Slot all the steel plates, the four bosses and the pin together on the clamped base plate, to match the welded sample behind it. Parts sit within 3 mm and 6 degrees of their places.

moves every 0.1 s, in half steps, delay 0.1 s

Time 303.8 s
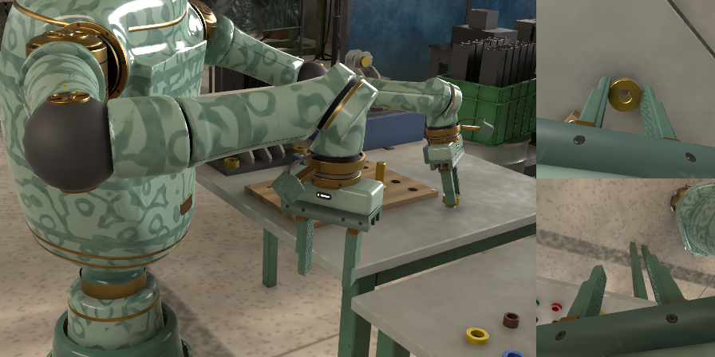C521 R519603434500600502412499547048e453551402 L599635582522597489456500410035e524583623

L455464552500474500500
L438476576498462500500
L425486591498452502500
L417490600500442502500
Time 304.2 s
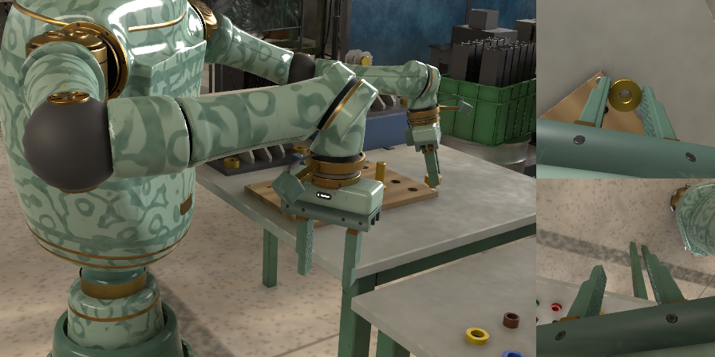C521 R519603434500600502412499547048e453551402 L588630596525597495480500402035e515580640

L417490600500436502500
L418490598500430502500
L418492598498428502500
L420492595500428502500
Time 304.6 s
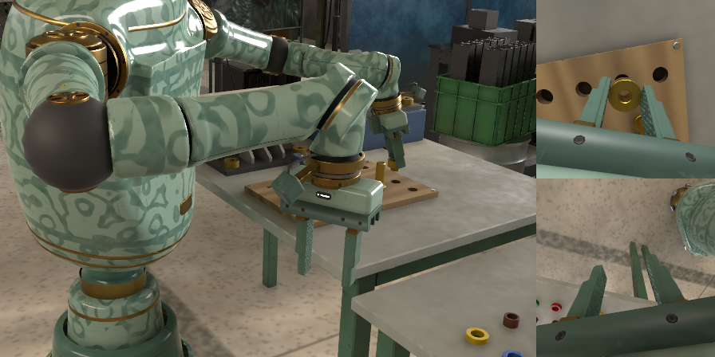C521 R519603434500600502412499547048e453551402 L571627617525597507528500404035e500572658

L423492593500428502500
L424492589500426502500
L424492587500426502500
L424490585500426502500
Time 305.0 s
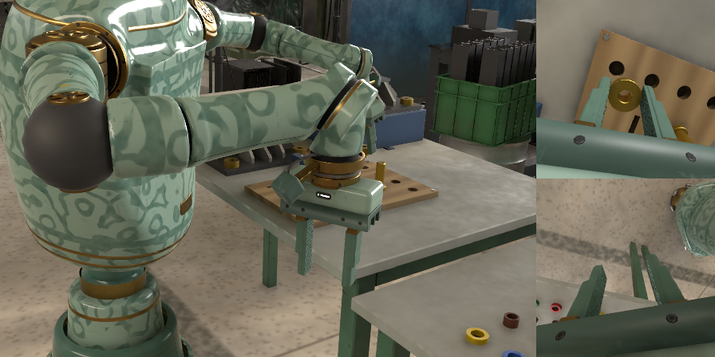C521 R519603434500600502412499547048e453551402 L555626635518597519573500431035e488559667

L427490584500426502500
L426492585500426502500
L424492585500428502500
L425490583500428502500
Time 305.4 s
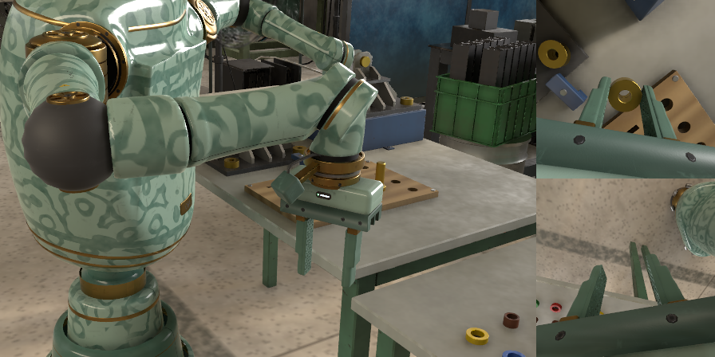C521 R519603434500600502412499547048e453551402 L539624653506597525598500478035e477545671

L423490583500428502500
L422490585500428500500
L422490587502428500500
L419490590502428502500e459452492
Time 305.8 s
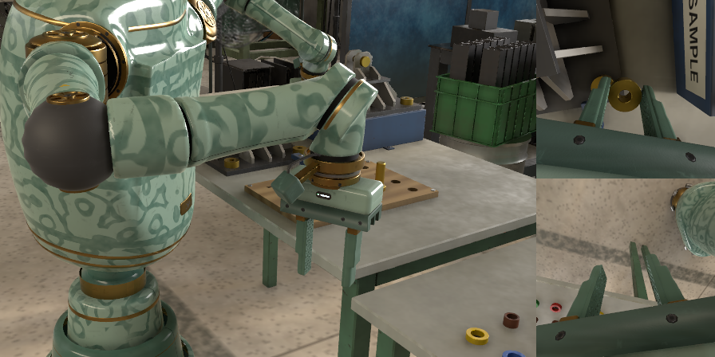C521 R519603434500600502412499547048e453551402 L523622671493597525595500530035e467531670

L415490591500430502500e459460492
L415490591500434502500e461464490
L417492590500440502500e469472492
L425504583500448500500e478488496
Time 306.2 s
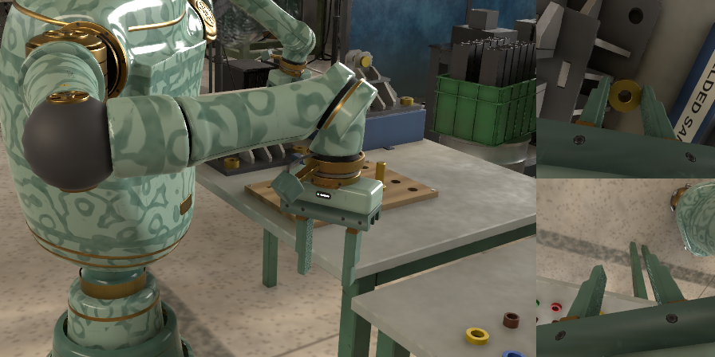C521 R519603434500600502412499547048e453551402 L505620690481597518570501572035e459524669

L435516573502458500500e488500500
L449536555502468502500e503518507
L464550540502474502500
L479554522500486500500
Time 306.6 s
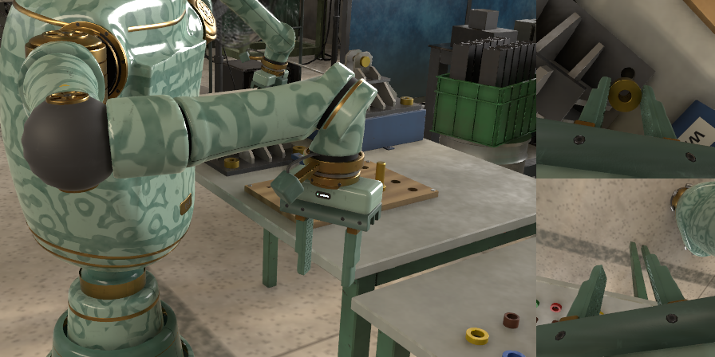C521 R519603434500600502412499547048e453551402 L494627702476596513548500587035e459527670

L492546509
L500526500
L500508498502500500500
hold
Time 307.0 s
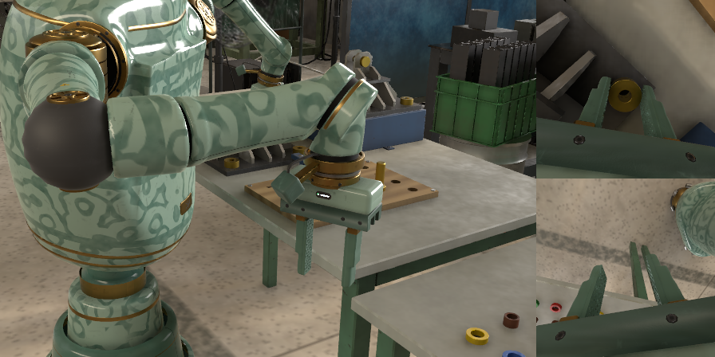C521 R519603434500600502412499547048e453551402 L493634704476596513547500588035e461530671

hold
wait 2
L500502500
L498506500
L498508498
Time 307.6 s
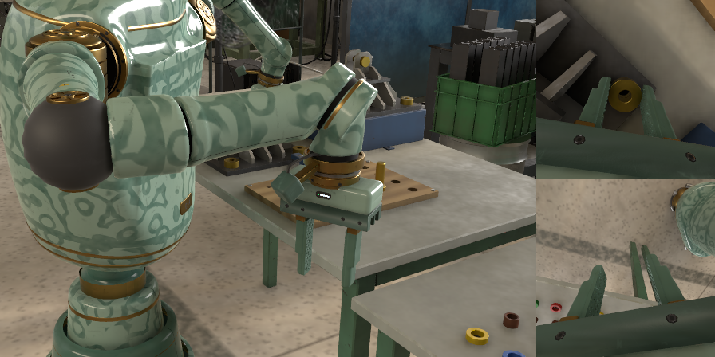C521 R519603434500600502412499547048e453551402 L493634703476596513547500588035e462531671

L498506498
L498502500
L498500502
L500500502
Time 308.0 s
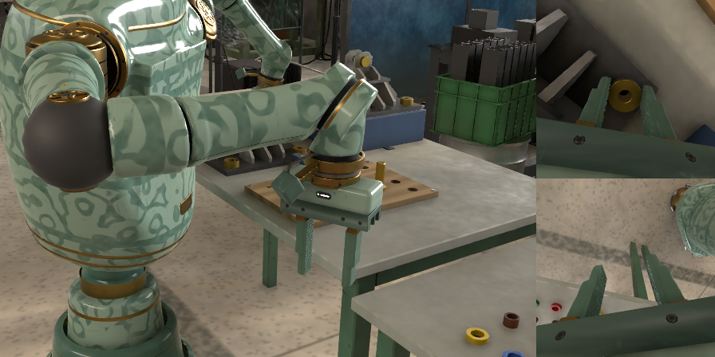C521 R519603434500600502412499547048e453551402 L493635703476596513547500588035e462531671

hold
L502500500
L500500498
L500502498
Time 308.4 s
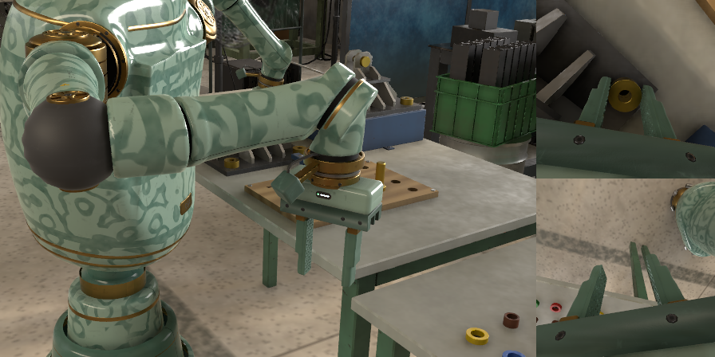C521 R519603434500600502412499547048e453551402 L493636703476596513547500588035e463531671

L498502500
L498504500
L498504500
hold
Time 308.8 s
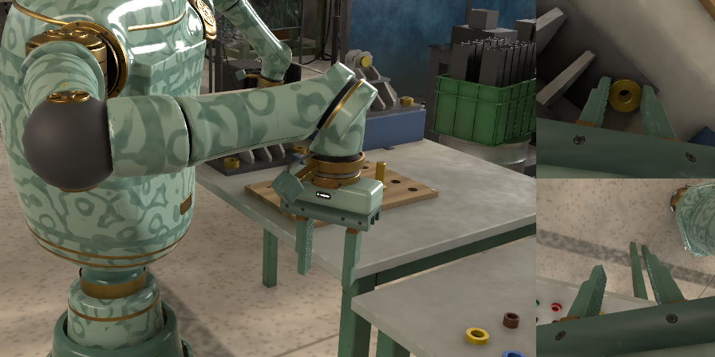C521 R519603434500600502412499547048e453551402 L493637703476596513547500588035e463532671

L500502500
hold
hold
L500502500498500500513
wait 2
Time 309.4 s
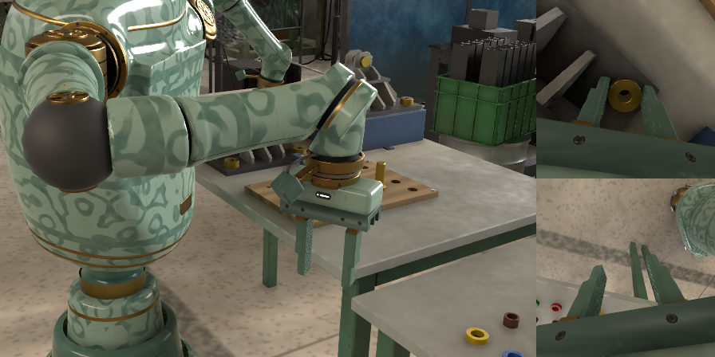C521 R519603434500600502412499547048e453551402 L493637703476596512547500588047e463532671

hold
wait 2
L498476500
L498448500
L500424498
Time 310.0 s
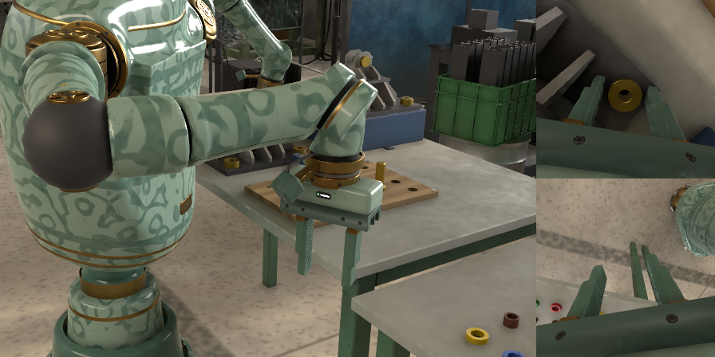C521 R519603434500600502412499547048e453551402 L493634703476596512547500588048e461529670

L503414494500504500500e468456486
L511414484500514500500e465458483
L520424469498524498500
L532436451496534497500
